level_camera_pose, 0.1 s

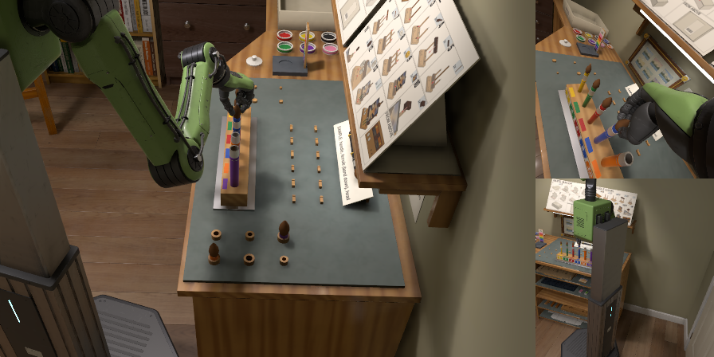R -47 931 1203, 2 100 -1, 79 -1 61, 11, tips 12 34 123, 25 58 125, 8 62 126, -10 43 56. Base. Camera 1972, 3 70 71, 100 -4 0
R488733551502600499579499561011t500500500i500500500m500500500r500500500 B500500500

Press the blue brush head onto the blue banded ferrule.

R488734551502600499579499561000t505524491i497488496m498486494
